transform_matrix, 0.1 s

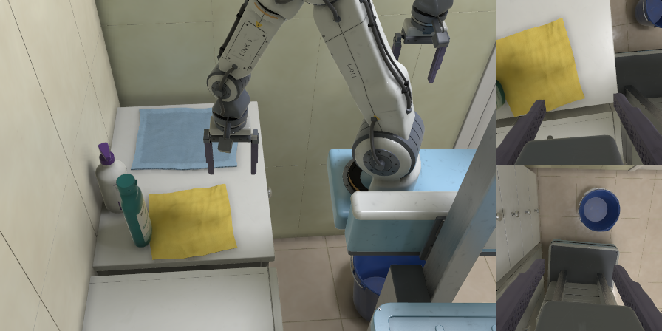R 575 66 305, 0 0 -100, 0 -100 0, 80. L 395 464 197, 0 0 -100, 0 -100 0, 80. Camera -374 423 1049, 67 1 -74, 0 -100 0
right matrix: 1.000 -0.001 0.000 0.575 -0.001 -1.000 0.000 0.066 0.000 0.000 -1.000 0.305; gripper: 0.080
left matrix: 1.000 -0.001 0.000 0.395 -0.001 -1.000 0.000 0.464 0.000 0.000 -1.000 0.197; gripper: 0.080

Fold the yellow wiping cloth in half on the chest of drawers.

right matrix: 1.000 -0.001 0.000 0.575 -0.001 -1.000 -0.001 0.066 0.000 0.001 -1.000 0.273
left matrix: 1.000 -0.001 0.000 0.395 -0.001 -1.000 0.000 0.464 0.000 0.000 -1.000 0.166
